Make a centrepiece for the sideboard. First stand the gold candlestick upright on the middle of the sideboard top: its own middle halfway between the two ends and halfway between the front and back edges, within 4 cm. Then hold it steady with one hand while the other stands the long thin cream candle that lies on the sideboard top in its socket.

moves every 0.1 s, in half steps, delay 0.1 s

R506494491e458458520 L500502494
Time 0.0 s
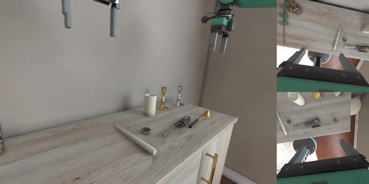C513 R584487409499600503574499567110e667442352 L465485345499600500576501565110e423442259

R514504495500502500500e460458518 L507504498
R504510501505504503496 L506514500500500500494
R492518506512504509500 L510530501
R487528517519504515494e486510521 L520546501501500498488
R484536527527504522500e491516518 L532560504
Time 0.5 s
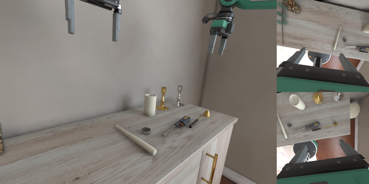C513 R583490412495600508575499566101e668443352 L468490346499600500576501565109e423443260

R482544537533506525496e493516517 L540568507500500500493
R479544540536506526500e493518519 L545574508
R482566535533506523497e492546529 L545576508501500498495
R483590524526504517500e488584544 L544576506
R470558533534504521496e487602548 L544576506499500498493
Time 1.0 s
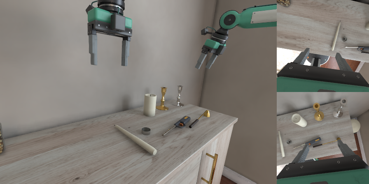C513 R576509422477592532579498561094e672452351 L478508349500600500576500566087e425451267

R469540539537506522500e486598546 L544574508
R468546535537506522496e483608549 L542576507500500500495
R470554533536508522500e482630553 L542576507
R470552535535508524497 L544576508500500500493
R472550536535506524500 L544576508
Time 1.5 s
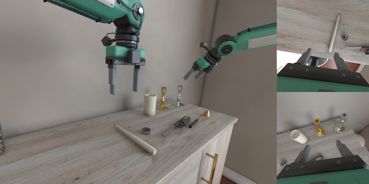C513 R567523433464572559583497555083e672458354 L489528351500600499576501565068e429461276

R472550536535506524497 L544576508501502498495
R473550532535504524500 L544574506
R473548530534502521497 L540574506501500498495
R476544529534498519500e471694509 L538570506
R474542526530496520500e463716490 L536564505
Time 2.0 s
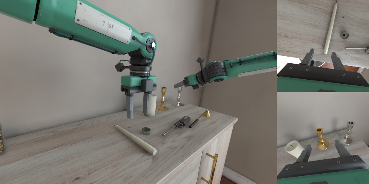C513 R557535443452544576584499554077e669480360 L500548354502600498576500565058e436472284

R482538520524496519500 L528548503500500500500
R489528511517496513500 L519532499
R495514503511498507500 L509516498
R501504498505500503500
R507502496
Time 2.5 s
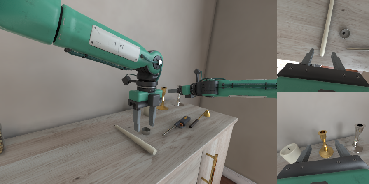C513 R551542448445525579582500557077e665514355 L505558356502600498576500565058e441479289

hold
L503500497
R503504503 L503506497
R495506511500500500497 L501518498500500500497
R484510529 L501536498
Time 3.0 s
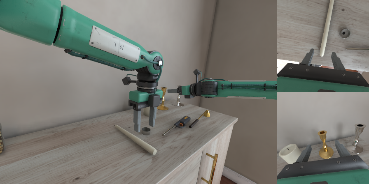C513 R551542450445524580582500557077e665515355 L505558356502600498576500565058e441479289

R472518544 L501552498500500500496
R465518553 L501558498
R464514550500500500495 L501556498500498500497
R470508542e419524547 L501546496
R476506535e425518542 L501538496502500501500
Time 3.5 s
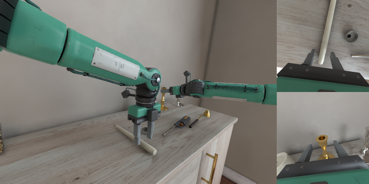C513 R543546462444524579582500557069e653523361 L505570356502600497576500565050e442486290

R483504526e432516536 L503526497
R488504515e440516530 L503518497
R496504507e450512524 L501510496
hold
hold
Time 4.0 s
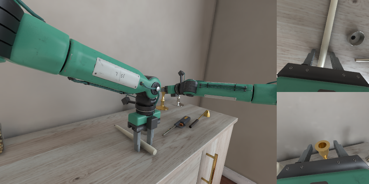C513 R537546469444524579582500557069e646524366 L505577356502600498576500565050e444490290

R503502495500500500460 L499502496500500500460
R503502495500500500460 L501502496500500500460
R503502495500500500460 L501502496500500500460
R503504495500500500460 L501502498500500500475
hold
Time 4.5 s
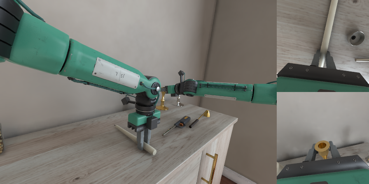C513 R537546469444524579582500558041e646524366 L505577356502600498576500565019e443490290

R503496495 L501494496
R504488493 L501482496
R511470482 L497460497504502501500
R521454466499498502500 L491438495510504503500
R535448447500496500500 L485422494519508505500
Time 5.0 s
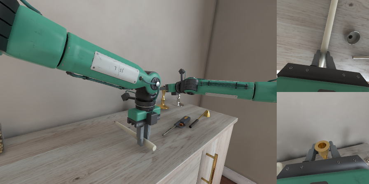C513 R538542468444525579582500558041e647521366 L505571356502600499576499565019e442488289

R545454433502494501500 L479416494527512507500
R549466432502494501500 L479428494527512507500
R544476445500496500500 L485448496519510505500e487478488
R530486467500498500500 L490472497512506503500e500494500
R519496484 L496490499e507506506
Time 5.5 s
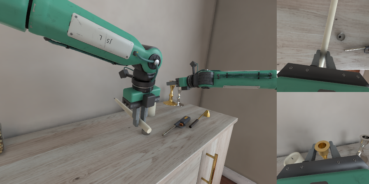C513 R547532453440525576578500562041e662506361 L500553356498598519582491556019e434474283

hold
hold
hold
hold
hold
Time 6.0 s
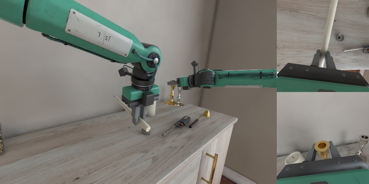C513 R547532453439524576578500563041e664505361 L499553356497598520582491556019e434472282

R511502490 L502502492
R511500489 L503502490
hold
hold
R512502493
hold
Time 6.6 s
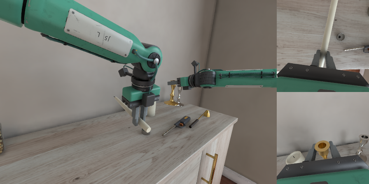C513 R547532452439524576578500563041e664504360 L500553355497598520582491556019e433472282

R510500486500500500500 L499498496502500501500
R507498475500498500500 L496496493506502502500
R502498453500494500500 L486490490512504503500
R496496429502488501500e493508502 L477484486517508505500
R492494407502484501500 L467478483523510506500
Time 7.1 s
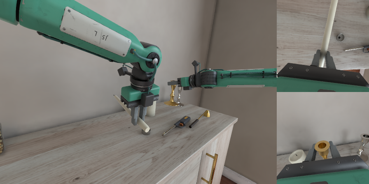C513 R546532448437525574576500565041e665503360 L498552355497597524583489554019e432471280

R488494391500480500500 L461474481529514508500
R481496385500478500500 L458472478531514508500
R470496388500476500500 L458468478531514506500
R453498396500476500500 L460470479531514506500
R438502407502476501500 L460472479531514508500
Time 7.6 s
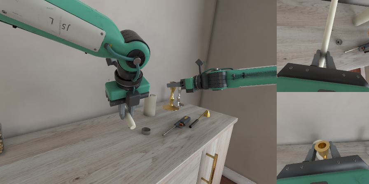C513 R538530422424524561563500578041e669497357 L488544351496587548590482540019e421468267

R425504409502476501500 L460472479531514508500
R416504411500474500500e429570539 L460470479531516508500
R413502415500476500500e422562543 L461468477531516508500
R411502414502476501500e416560544 L461468477531514506500
R413502415502476501500 L461470477531514506500
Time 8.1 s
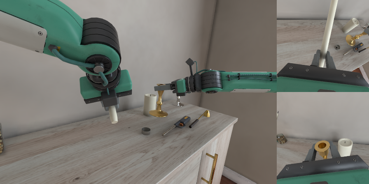C513 R517531400413524543544500590041e659511362 L477536347498570572595480522019e410470247

R415502415500476500500 L463470478531514506500
R417504416500476500500 L463468478531514506500
R415504415500476500500 L465468476531516506500e486574420
R415504415500476500500 L467468477531516506500e495624410
R418504418500478500500 L465470476531514506500e509638413
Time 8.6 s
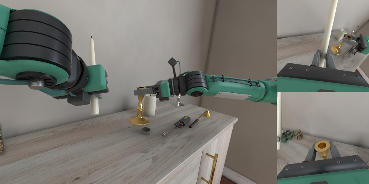C513 R494532379406524524524500597041e640523369 L466527342505547588598482504019e403481222

R422506419500478500500 L461470477531512506500e520622425
R422508419500478500500 L461468477533512507500e523592436
R419514423500480500500 L464468478533514507500e524570450
R417520424500482500500 L468472479531514506500e521556466
R420524429501482498500 L473480486528512505500e518548486
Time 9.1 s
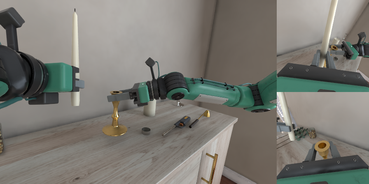C513 R472534359403524505505500600041e617531374 L456518336515522596599490487019e407508196

R421530431501482498500 L482494499524510504500e515546512
R429532442500486500500 L494506515520508503500e512548539
R443534452500488500500 L505520528514506502500e511550559
R460534462501490498500 L512526532510504501500e511548567
R478530475 L513528530508502502500e512542565
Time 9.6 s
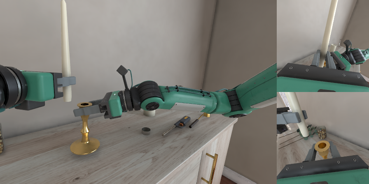C513 R452541344403524491491500600041e595537373 L452517338523504597597498477019e413521192

R492528485 L511530522506502502500e509532558
R498522491 L509526513e505520549
R500514492 L505522505
L504514501
L501510498
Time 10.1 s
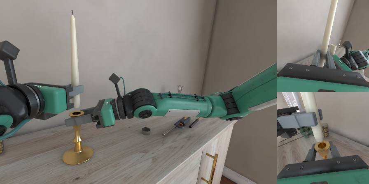C513 R448546342404524489489500599041e592539371 L454524345524500597597500476019e417531197

R502510494 L501506496
hold
hold
hold
L501504496
L501508496
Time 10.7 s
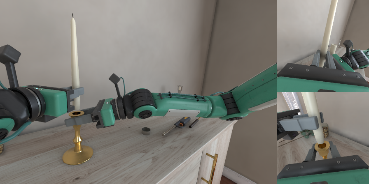C513 R448546342403524489489500599041e592539371 L454525345524500597597500476019e418531197

L501512496
L501514496
L501514496
L503514497
L503514497
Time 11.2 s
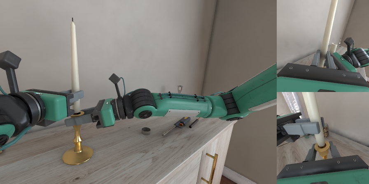C513 R448546342403524489489500599041e592539371 L454528345524500597597500476019e418533197

L501514496
L501514496
L503512497
L503514495
L502514494
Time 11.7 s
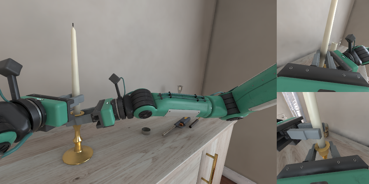C513 R448546342403524489489500599041e592539371 L454531345524500597597500476019e419534197

L501514496
L503512497
L503514497
hold
L501506496
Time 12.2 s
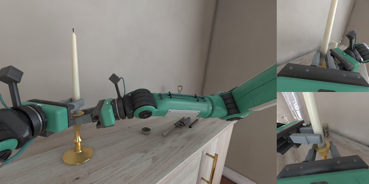C513 R448546342403524489489500599041e592539371 L454534345524500597597500476019e421536196

hold
hold
L503502497500500500533
hold
hold
hold
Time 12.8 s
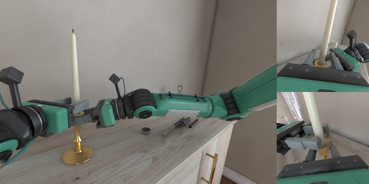C513 R448546342403524489489500599041e592539371 L454534345524501597597500476052e421536196

R502512492501500498531
hold
R502510494
L502502494
hold
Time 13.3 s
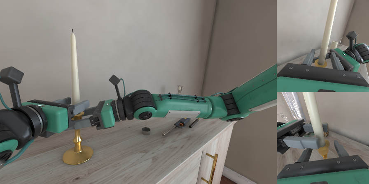C513 R448547342404524490489500599072e592540371 L454534345524501597597500476052e421536196

R510502494 L499502487
R522502496 L497502474
R544498497 L492498452
R566490499 L486494430
R586480502 L480486412
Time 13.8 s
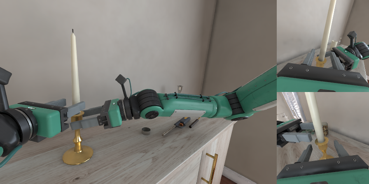C513 R453547343404524490489500599072e597539371 L452534340524501597597500476052e420534191

R595472503500498500500 L479480399
R586470502 L483478410
R568474502 L486484430
R542486499 L491492456
R516496496 L496498478
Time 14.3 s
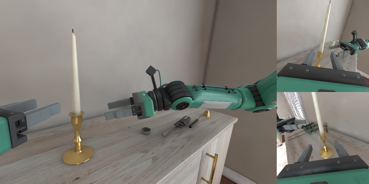C513 R476539345404524489489500599072e619530374 L447528318524501597597501476052e421522169

L498502491502500499500
hold
hold
L503502495
hold
hold
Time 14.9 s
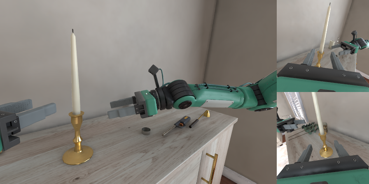C513 R477539345404524489489500599072e621529374 L447528317525500597597500475052e421520167

R500506494 L501504496
hold
hold
hold
hold
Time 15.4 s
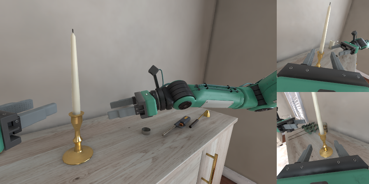C513 R477539345404524489489500599072e621529374 L447528317525500597597500475052e421521167

R500504492
hold
hold
hold
hold
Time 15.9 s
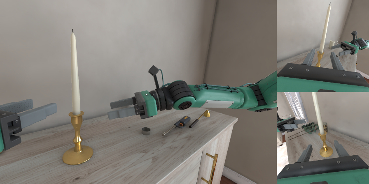C513 R477539345404524489489500599072e621530374 L447528317525500597597500475052e421520167

done
